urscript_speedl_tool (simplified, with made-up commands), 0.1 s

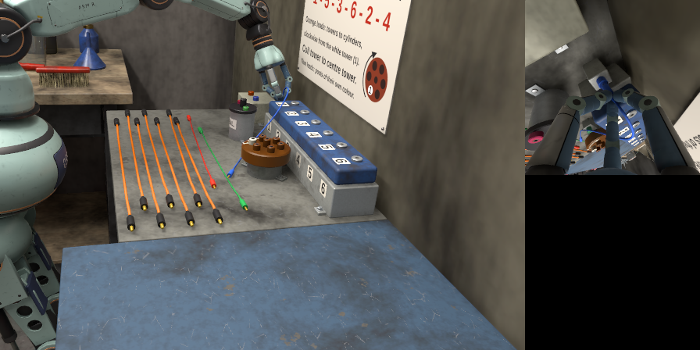R 92 436 1499, 40 87 -27, 70 -48 -53, 4, tips 0 -10 147, 9 5 147, -9 5 147. Base. Camera 552, 4 42 91, 100 -8 0

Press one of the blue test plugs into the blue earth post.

speedl(in_tool([0.000, 0.000, 0.000, 0.00, 0.00, 0.00]), a=5)
rq_move(255)
set_thumb([0.000, 0.000, 0.000])
set_index([0.000, 0.000, 0.000])
set_middle([0.000, 0.000, 0.000])
set_base([0.000, 0.000, 0.00])
